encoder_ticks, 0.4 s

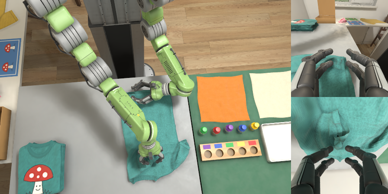R joints -35 23 16 52 147 84 100, 586 111 64, 36 8 -93, -5 100 6, 29, tips 18 -23 147, 18 22 146, -18 22 147, -18 -22 147. L joints 25 -34 32 77 117 -145 31, 262 61 80, -9 -92 -37, -100 10 0, 33, tips 18 25 147, 18 -24 146, -18 -24 147, -18 25 147. Torso joints 799. Base. Camera 651 72 1179, -32 3 -95, 10 100 0
1652,2307,2229,2640,3722,3004,3183,29,18,-23,147,18,22,146,-18,22,147,-18,-22,147,2331,1664,2414,2924,3375,401,2402,33,18,25,147,18,-24,146,-18,-24,147,-18,25,147,799,0,0,2048

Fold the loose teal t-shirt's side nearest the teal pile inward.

1666,2243,2314,2707,3678,3166,3092,29,18,-23,147,18,23,146,-18,22,147,-18,-22,147,2385,1638,2469,3026,3364,282,2535,33,18,25,147,18,-25,146,-18,-25,147,-18,25,147,801,0,0,2048
